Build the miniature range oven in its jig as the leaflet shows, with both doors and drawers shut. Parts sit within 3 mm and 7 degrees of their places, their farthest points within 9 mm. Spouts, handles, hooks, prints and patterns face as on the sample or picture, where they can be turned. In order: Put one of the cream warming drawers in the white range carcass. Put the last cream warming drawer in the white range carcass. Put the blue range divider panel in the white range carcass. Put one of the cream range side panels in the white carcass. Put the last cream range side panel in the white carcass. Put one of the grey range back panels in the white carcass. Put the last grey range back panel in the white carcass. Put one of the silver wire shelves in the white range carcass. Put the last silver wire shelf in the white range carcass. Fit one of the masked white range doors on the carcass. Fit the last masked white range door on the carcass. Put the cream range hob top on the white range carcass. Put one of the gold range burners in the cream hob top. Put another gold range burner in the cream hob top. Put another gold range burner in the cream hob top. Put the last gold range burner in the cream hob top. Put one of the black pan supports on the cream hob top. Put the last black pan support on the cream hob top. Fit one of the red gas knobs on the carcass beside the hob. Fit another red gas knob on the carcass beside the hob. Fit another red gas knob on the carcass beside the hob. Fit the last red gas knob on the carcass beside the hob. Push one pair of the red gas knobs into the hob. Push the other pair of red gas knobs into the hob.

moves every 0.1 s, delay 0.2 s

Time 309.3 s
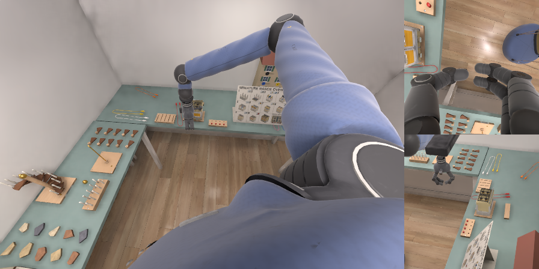C553 R476681405502600500507499400010t500483659i515515660m485515660e571548396

R512501506500495500500
R523506513500491500500
R532511520500487500500
R538516524500485501500e528505493
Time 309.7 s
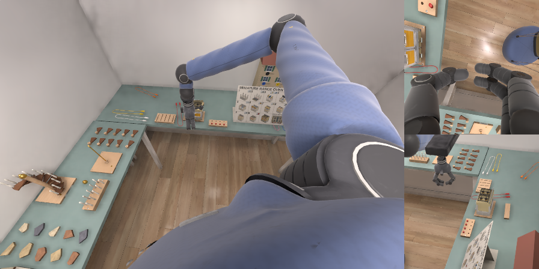C553 R480682407502600499512499401010t500483659i515515660m485515660e576549395

R540519526500484501500e526504493
R541520526500483501500
R540520525500483500500
R539520525501484500500
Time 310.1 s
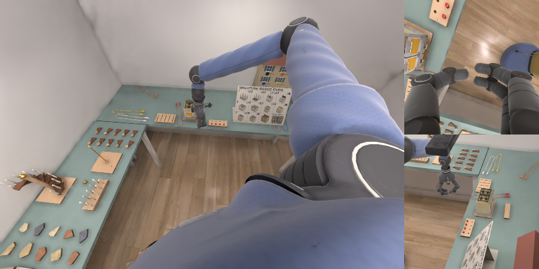C553 R496690418501600499535499406010t500483659i515515660m485515660e587551391

R539521525501484500500
R540522525501483501500e519518493
R539523525501484501500e517519493
R541525525501484500500
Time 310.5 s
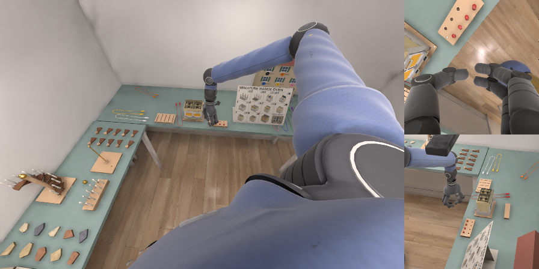C553 R514700430500600499557499418010t500483659i515515660m485516660e595555388

R537523524501484500500
R534523522501486500500
R530522519501488501500
R525519515501490501500
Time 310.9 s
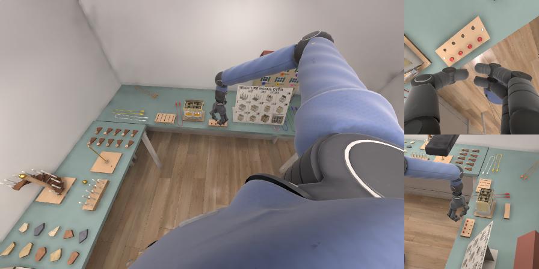C553 R529710440500600499574499432010t500483659i515515660m485516660e598559387

R519517510501492500500
R512513507501494500500e497516500
R508509505501497500500e499517499
R506506502500498500500
